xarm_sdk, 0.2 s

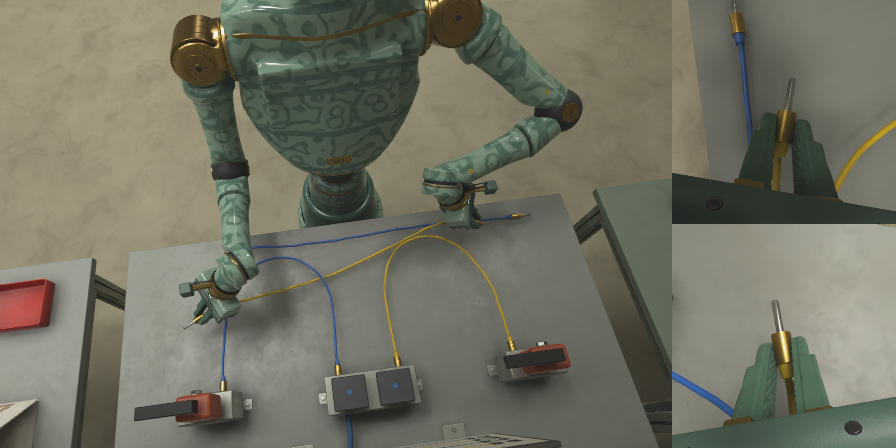R 443 -371 84, 25 -61 -75, -88 -46 8, 14. L 298 321 75, 16 53 -83, 93 -37 -6, 15. Base. Camera 707 -39 1083, -41 1 -91, 13 99 -5
right.set_servo_cartesian([443.3, -371.2, 83.7, 173.8, -41.0, -58.4])
right.set_gripper_position(106)
left.set_servo_cartesian([298.3, 321.1, 75.5, -175.7, -33.6, 65.7])
left.set_gripper_position(112)
base.move(0.0, 0.0, 0.0)

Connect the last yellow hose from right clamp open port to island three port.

right.set_servo_cartesian([451.5, -373.3, 96.9, 171.2, -41.3, -47.8])
right.set_gripper_position(3)
left.set_servo_cartesian([281.9, 301.2, 87.6, -173.8, -31.8, 55.6])
left.set_gripper_position(4)
base.move(-0.1, 0.0, 0.0)
